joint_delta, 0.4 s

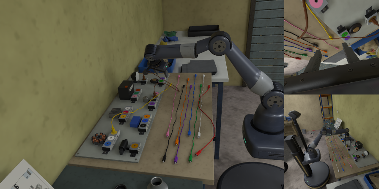R joints 4 49 43 -37 91 -71, 629 -176 137, -9 -60 -80, 93 -34 15, 56. Torso joints 392. Base. Camera 372 1089 684, 26 -85 -46, -96 -24 -11

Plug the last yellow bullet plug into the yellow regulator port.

R521500590390438434500 B500500500
